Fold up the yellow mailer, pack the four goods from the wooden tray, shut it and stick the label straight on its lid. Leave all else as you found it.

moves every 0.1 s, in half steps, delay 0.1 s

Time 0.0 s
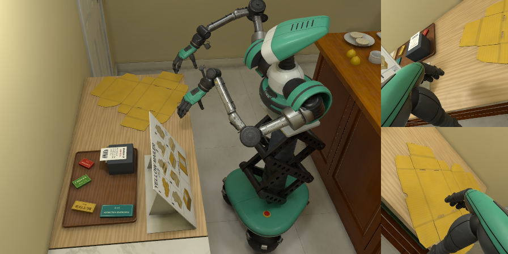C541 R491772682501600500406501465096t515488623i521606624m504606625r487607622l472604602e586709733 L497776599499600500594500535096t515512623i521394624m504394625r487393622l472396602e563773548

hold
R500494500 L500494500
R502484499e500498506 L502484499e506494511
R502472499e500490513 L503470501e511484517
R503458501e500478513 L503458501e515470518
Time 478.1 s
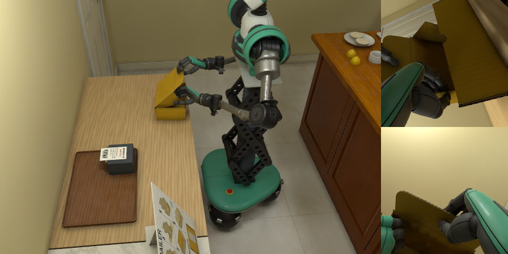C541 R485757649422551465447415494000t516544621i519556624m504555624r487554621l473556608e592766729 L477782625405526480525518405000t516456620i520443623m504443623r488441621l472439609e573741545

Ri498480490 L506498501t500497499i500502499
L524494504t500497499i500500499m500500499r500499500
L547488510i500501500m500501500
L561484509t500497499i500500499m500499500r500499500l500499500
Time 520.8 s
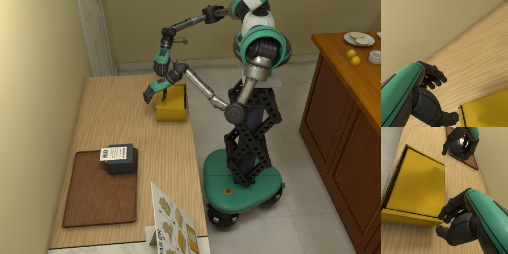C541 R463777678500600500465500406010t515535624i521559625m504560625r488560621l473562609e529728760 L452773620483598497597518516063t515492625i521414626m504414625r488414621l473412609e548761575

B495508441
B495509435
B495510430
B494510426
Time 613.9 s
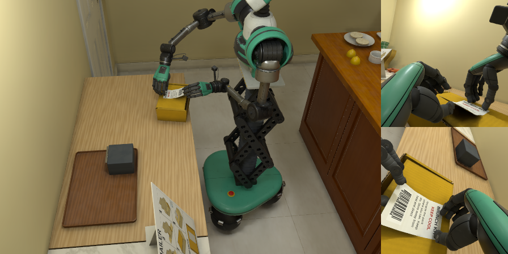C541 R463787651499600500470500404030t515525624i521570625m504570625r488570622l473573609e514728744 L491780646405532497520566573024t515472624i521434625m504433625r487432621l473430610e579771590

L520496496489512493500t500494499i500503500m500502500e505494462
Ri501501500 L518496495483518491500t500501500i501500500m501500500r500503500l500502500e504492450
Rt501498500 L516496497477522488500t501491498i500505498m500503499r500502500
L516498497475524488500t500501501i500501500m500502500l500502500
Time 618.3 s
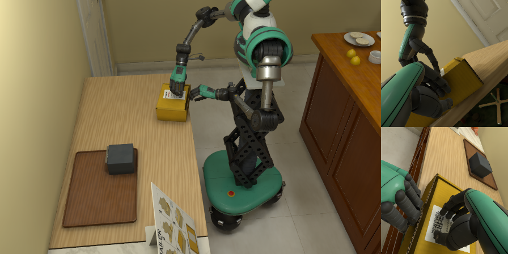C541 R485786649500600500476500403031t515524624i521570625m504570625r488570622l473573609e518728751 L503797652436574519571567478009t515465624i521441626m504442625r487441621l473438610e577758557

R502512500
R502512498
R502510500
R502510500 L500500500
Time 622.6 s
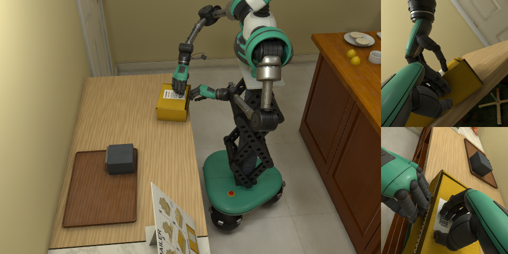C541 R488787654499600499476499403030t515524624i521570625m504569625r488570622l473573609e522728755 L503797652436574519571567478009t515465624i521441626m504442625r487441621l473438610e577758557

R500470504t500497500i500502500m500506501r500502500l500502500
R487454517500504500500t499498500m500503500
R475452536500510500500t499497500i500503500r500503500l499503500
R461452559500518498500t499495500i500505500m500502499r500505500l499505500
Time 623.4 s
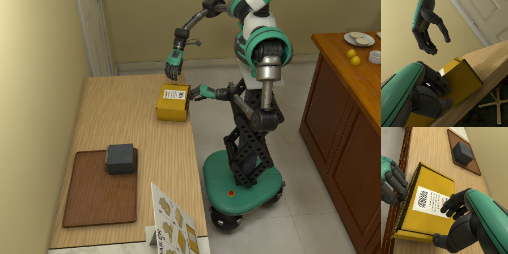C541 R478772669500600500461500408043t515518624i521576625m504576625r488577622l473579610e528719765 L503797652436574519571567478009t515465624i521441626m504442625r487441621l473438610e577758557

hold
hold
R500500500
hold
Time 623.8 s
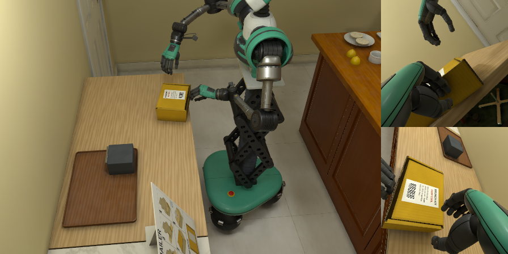C541 R474768675500600500455500411052t515514624i521580625m504580626r488581622l472583610e529715768 L503797652436574519571567478009t515465624i521441626m504442625r487441621l473438610e577758557

L496504502
L492508501
L488508501e488502503
L484508501
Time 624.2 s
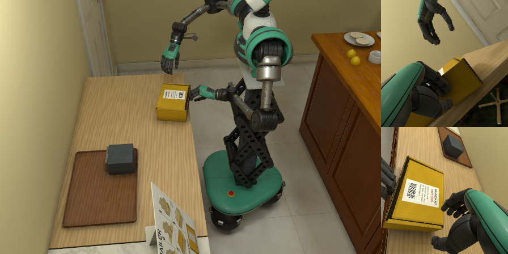C541 R474768675500600500455500411052t515513624i521580625m504580626r488581622l472583609e530715768 L502797652436574519571567478008t515465624i521441626m504442625r487441621l473438610e577758558

L480506500m500499500
L476502500
L474500500
L474498500
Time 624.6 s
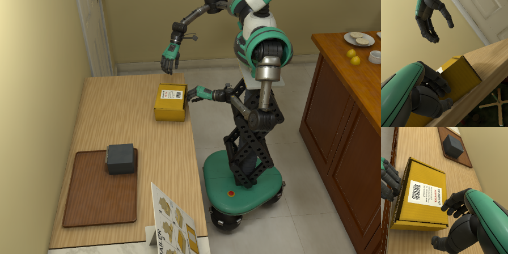C541 R474768675500600500455500411052t515513624i521580625m504580626r488581622l472583609e530715768 L498799652436574519571567478009t515465624i521441626m504442625r487441621l473438610e574759559

L474498500
L474500500
L484500501
hold
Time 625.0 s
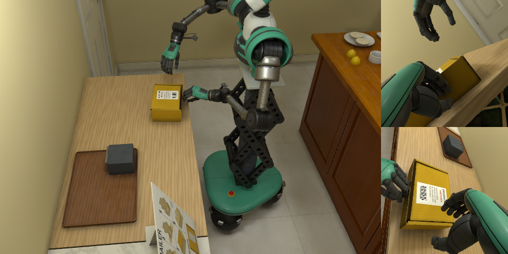C541 R474768675500600500455500411052t515513624i521580625m504580626r488581622l472583609e530715768 L492799652436574519571567478009t515465624i521441626m504441625r488441621l473438610e572759560

hold
R500496524500504500500t500498500i500502500m500502500r500502500l500502500 L515480493502502498500t500501500i500499500m500499500r500498501l500499500
R498494548498506502500 L527460484502506494500t500503500i500497500m500497500r500496501l500498500
R499492558496506504500t500496500i500503500m500504500r500504500l500503500 L525444468503510486500r500497500l500497500e501452440
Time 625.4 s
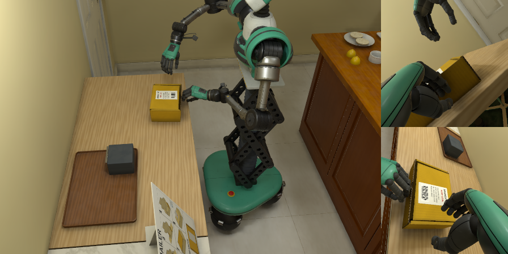C541 R474768677500600500454500411052t515513624i521581625m504580626r488581622l472584609e531715769 L493797652436574520571567478009t515465624i521441626m504441625r487441622l473438610e572758559

R499492556496508504500t500498500m500502500r500502500l500501500 L510436453504514480500
R497492556496508502500t500496500i500504500m500504500r500504500l500502500 L487436439504510480500t501502500i500498500m500498500r500498500l499498500
R495494556496508502500t500498500i500502500m500502500r500502500 L468446431501502482500t501502500i500498500m500497500r500498500l499498500
R495494558496508502500t500496500i500504500m500504500r500504500l501502500 L454454426501496482500t500502500i500498500r500498500
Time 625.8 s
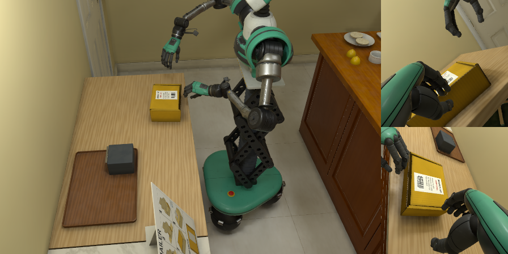C541 R474767689497600497449496414059t515510624i521584625m504584626r488585622l472586609e540710775 L495785643447581526577559474015t515468624i521438626m504438625r487438622l473435610e572746545

R497494558496508502500t500498500i500502500m500502500r500502500l500502500 L446456423499490484500t500502500i500498500m500498500r500498500l500498500
R497492558496506502500t500495500i500504500m500505500r500504500l500504499 L444458421499488486500t500502500i500498500m500498500r500498500
R499492558498506502500t500498500i500502500m500502500r500502500 L444458421499488484500t500503500i500497500m500498500r500498500l500498500
R497492558498508502500t500495500i500504500m500504500r500504500l500504498 L444458419499488484500r500498500l500498500
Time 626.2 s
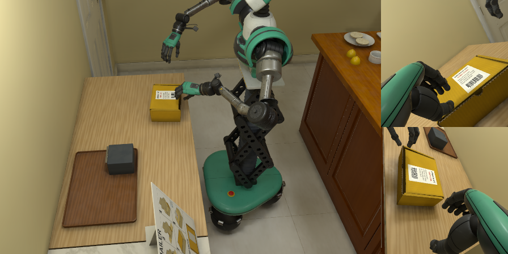C541 R473765701496600494445492417066t515506624i521588626m504588626r488588622l472590609e549705779 L485776626456587524584549478020t515471624i521436626m504435625r487435622l472433610e569732536

R497492556496508502500t500497500l500502499 L442458419499488484500t500502500i500498500m500498500r500498500l500497500
R497492556496508502500t500495500i500504500m500505500r500504500l500504498 L442460421499488486500r500498500
R497494558496508502500t500497500m500503500l499504498 L442460421499488486500t500502500i500498500m500498500r500498500l500498500
R497494558496508504500t500496500i500504500m500504500r500504500l499506497 L444460421499488484500
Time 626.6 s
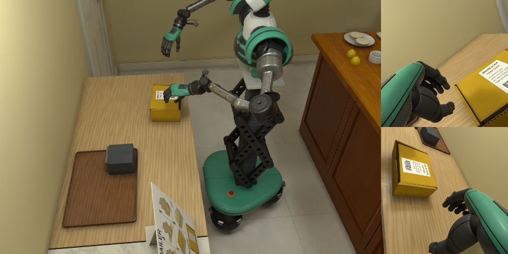C541 R472763713493599492440489421075t515502624i521592626m504592626r487592622l473591609e557700782 L473767609464591520591539486025t515473624i521433626m504433625r487433622l472430610e567720531

R498494554498506504500 L444458421499488484500t500503500i500498500m500498500r500498500l500498500e489464493
R499496534498504502500 L446458421499490484500i500498500
L448456420499490484500t500502500i500498500m500498500r500498500l500498500
R500500500 L457454418498488478500t500502500i500498500m500498500r500498500l500498500
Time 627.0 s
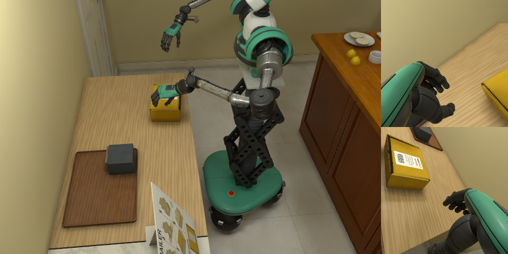C541 R471762724491599489437486424083t515498624i521596626m504596626r487596622l473593608e562697783 L461759592474595517596528493030t515476624i521431626m504431625r487430622l472428610e565713529

L465450417494488473500t500503500i500498500m500497500r500497500l500498500
L473446417494490471500i500497500m500497500l500497500
L479444416492492469500t500502500r500498500
L481442416493492467500t500503500i500497500m500498500r500498500l500497500
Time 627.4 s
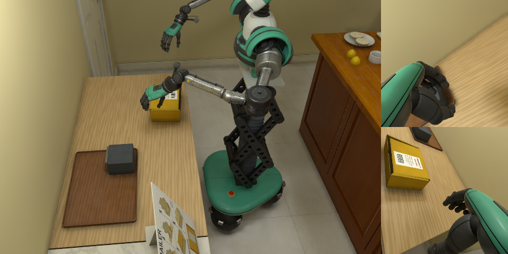C541 R471762724491599489437486424083t515498624i521596626m504596626r487596622l473593608e562697783 L454749574490599512600510500035t515478624i521428626m504428625r487427622l473426610e560710530

L481442416493492467500m500498500r500498500
L481442416493490467500t500503500i500497500m500497500r500497500l500497500
L481444416493490467500
L479446414493492467500t501503500i500497500m500497500r500497500l500497500
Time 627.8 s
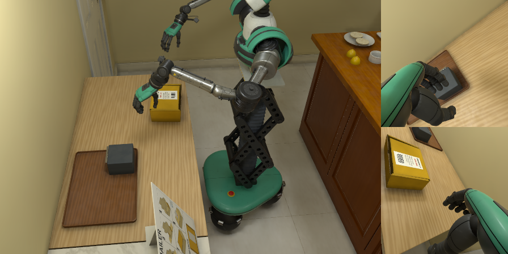C541 R471762724491599489437486424083t515498624i521596626m504596626r487596622l473593608e562697783 L451736556513599508599486506041t514481624i521425626m504425625r487425622l473423610e548707534

L480450420492492469500
L490468451494494479500
L497488482t500501500
hold
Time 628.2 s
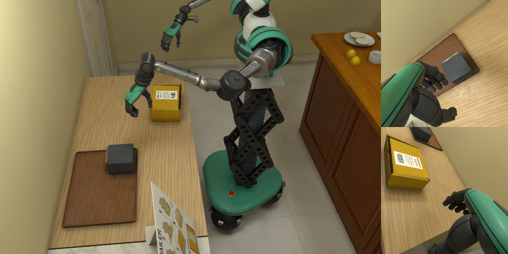C541 R471762724491599489437486424083t515498624i521596626m504596626r487596622l473593608e562697783 L448726541533594506593466512046t515483624i521422626m504422625r487422622l473420610e534700543

hold
hold
hold
B500501500
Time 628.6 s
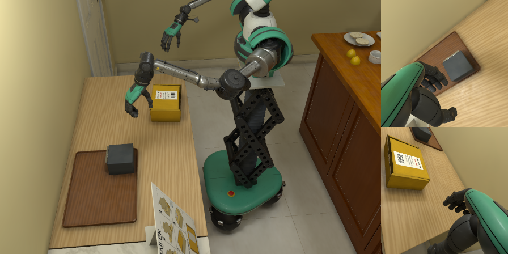C541 R471762724491599489437486424083t515498624i521596626m504596626r487596622l473593608e562697783 L448726540534594505593466513047t515484624i521422626m504422625r487422622l473420610e534700543

B500505501
B500511501
B500518500
B500524500
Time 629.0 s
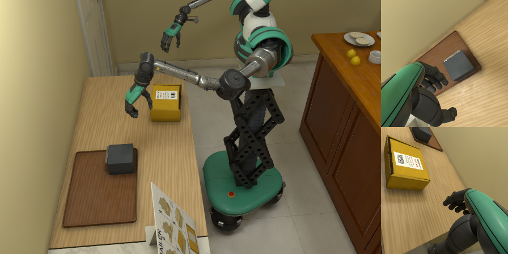C541 R471763722491599489437486424083t515498624i521596626m504596626r487596622l473593608e562697780 L448726539534594504593466513047t515484624i521422626m504422625r487422622l473420610e534700541

B500529501
B500534501
B500539501
B500544501
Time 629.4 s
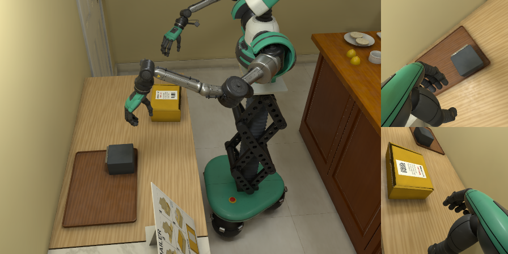C541 R472762709491599489437486424083t515498624i521596626m504596626r487596622l473593608e563697768 L450726526534594505593466513047t515484624i521422626m504422625r487422622l473420610e536700529

B500548501
B499552502
B499555502
B500557502
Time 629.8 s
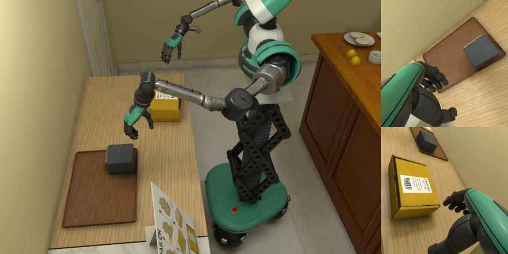C541 R474762689491599489437486423083t515498624i521596626m504596626r487596622l473593608e565697748 L452726506534594505593466513047t515484624i521422626m504422625r487422622l473420610e538700508

B500559501
B500561501
B500561501
B500561502
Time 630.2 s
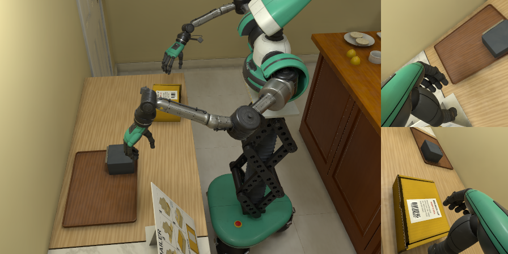C541 R476762664491599489438486423083t515498624i521596626m504596626r487596622l473593608e566697723 L455726480534594505593466514047t515484624i521422626m504422625r487422622l473420610e541700483

B499561502
B499560502
B500557502
B500555501
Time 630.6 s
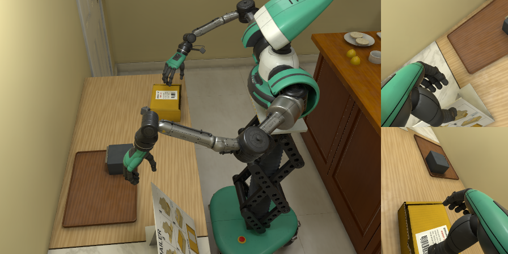C541 R478762637491599489438486423083t515498624i521596626m504596626r487596622l473593608e568697698 L458726453534594505593466514047t515484624i521422626m504422625r487422622l473420610e544700457

B500552501
B500548501
B500544502
B499540501
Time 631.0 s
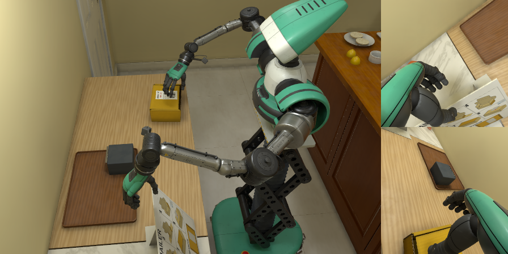C541 R480762614491599489438486422083t515498624i521596626m504596626r487596622l473593608e570697675 L461727430533594506593466515047t515484624i521422626m504422625r487422622l473420610e547700435

B500535501
B500530501
B500524501
B500518500
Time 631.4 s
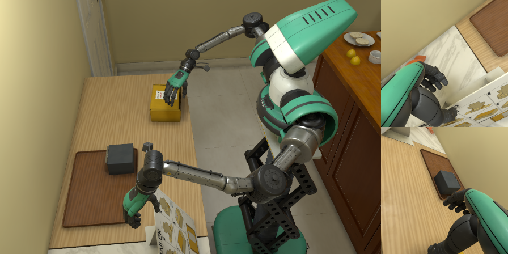C541 R482762599491599489439486422083t515498624i521596626m504596626r487596622l473593608e571697660 L463726414533594506593466515047t515484624i521422626m504422625r487422622l473420610e549700420

B500512500
hold
hold
hold
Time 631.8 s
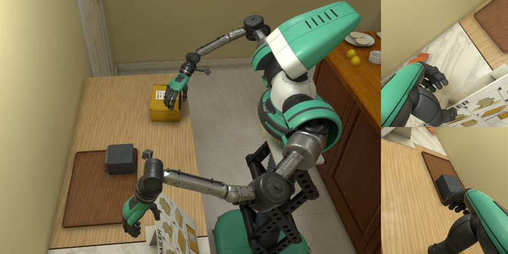C541 R482762593491599489439486422083t515498624i521596626m504596626r487596622l473593608e572697655 L464727409533594506593466515047t515484624i521422626m504422625r487422622l473420610e550700414

hold
hold
hold
L507524491501500490500t500499500i500501500r500501500l500501500
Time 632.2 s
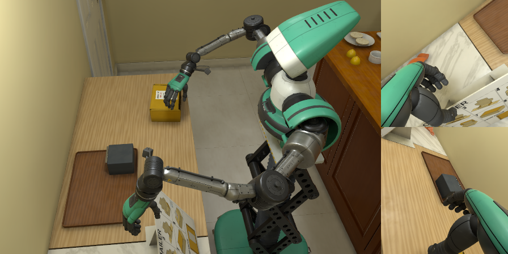C541 R482762594491599489439486422083t515498624i521596626m504596626r487596622l473593608e572697655 L464726410533594505593466515047t515484624i521422626m504422625r487422622l473420610e550700414

L511544487504502480500t500493500i500504500m500502500r500503500l500503500
L513552489504502478500t500498500i500503500l500500499
L515550494502500484500t500494500i500504500r500503500l500503500
L519548496501500490500t501486497i500508498m500505499l500502500
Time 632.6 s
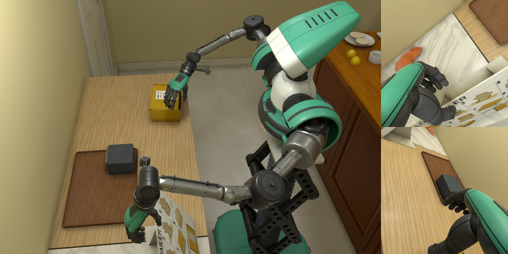C541 R482762594491599489439486422083t515498624i521596626m504596626r487596622l473593608e572697655 L466734408544590507589456513041t515480624i521425626m504424625r487424622l473422609e547701416

L522542498t500498500i500502500m500504500r500503500l500504500
L522534500t500496499i500504499m500502500
L520530502t499505502i500499501m500501501r500503500l500501500
L514524503t500500501i500501500l500503500
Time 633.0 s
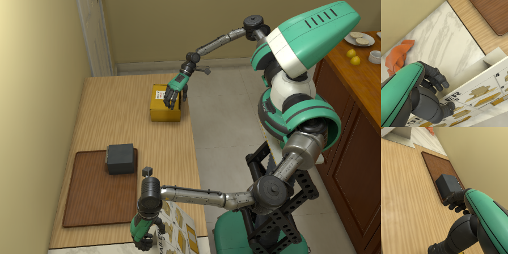C541 R482762594491599489439486422083t515498624i521596626m504596626r487596622l473593608e572697655 L470743407547588508587452513031t516474624i521430625m504428625r487427622l473425609e550706414

L510520503t500491498i500504499m500503499
L506510503t500498500i500501500m500501500l500502500
Lt500503500i500499500m500501500
hold
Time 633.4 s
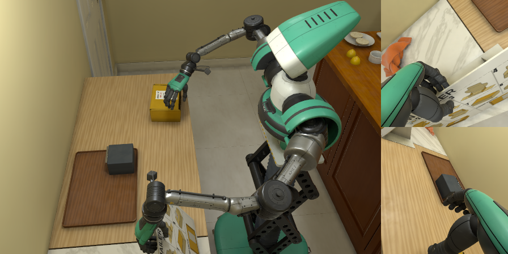C541 R482762594491599489439486422083t515498624i521596626m504596626r487596622l473593608e572697655 L473747408547588508587452513024t515469623i521433624m504430625r487429622l473428609e554708412

Lt500500501i500501500m500502500r500503500l500503500
L500500500t500496500i500503500m500505500r500506500l500505500
hold
Lt500495500i500503500m500505500r500506500l500505500
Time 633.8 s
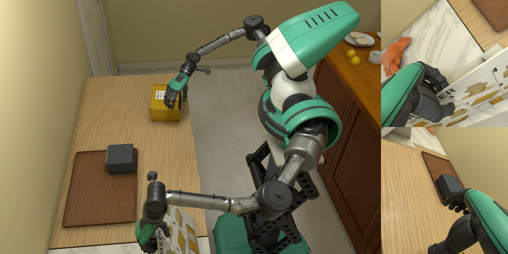C541 R482762594491599489439486422083t515498624i521596626m504596626r487596622l473593608e572697655 L473747408547588508587452513027t515473625i521432625m504431625r487432622l473430609e554708412

Li500503500m500505500r500506500l500505500
Lt500497500i500503500m500505500r500506500l500505500
Lt500496500i500503500m500505500r500506500l500505500
Lt500495500i500503500m500505500r500506500l500505500
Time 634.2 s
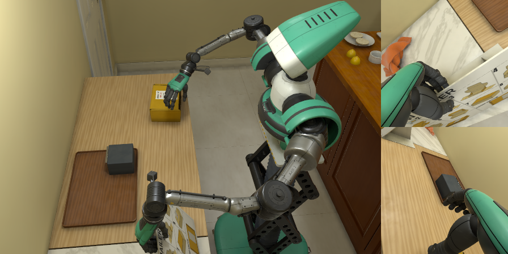C541 R482762594491599489439486422083t515498624i521596626m504596626r487596622l473593608e572697655 L473747408547588508587452513017t515468625i521436625m504438625r487439622l473436609e554708412

Li500504500m500505500r500506500l500505500
Lt499495500m500505500r500506500l500505500
Lt499495500i500504500m500505500l500505500
Lt500495500i500504500m500505500r500501499l500505500
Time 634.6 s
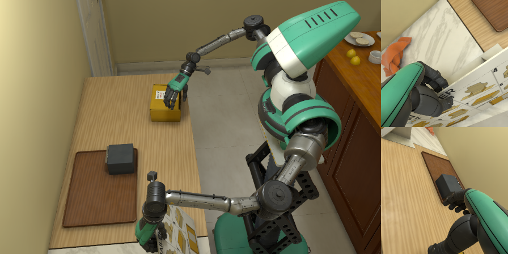C541 R482762594491599489439486422083t515498624i521596626m504596626r487596622l473593608e572697655 L473747408547588508587452513007t515463625i521440625m504444625r487446622l473442609e554708412

Lt500500499m500504500
Lt500500499i500504500m500501499
Li500504500m500500499
Li500504500
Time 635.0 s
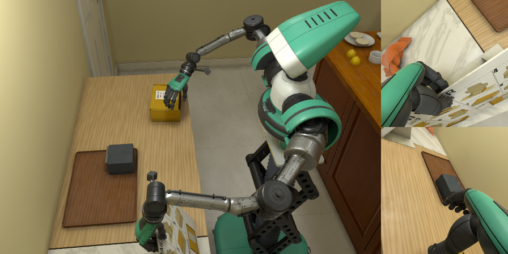C541 R482762594491599489439486422083t515498624i521596626m504596626r487596622l473593608e572697655 L472747408547588508587452513003t515463625i521444625m504447626r487447622l473447609e553708412

Li500504500
Lt501489496i499504498m500504498r501502499l500502500
Lt503477491i499510495m501507497r501503499
Lt504470486i499514493m501509496r501504498
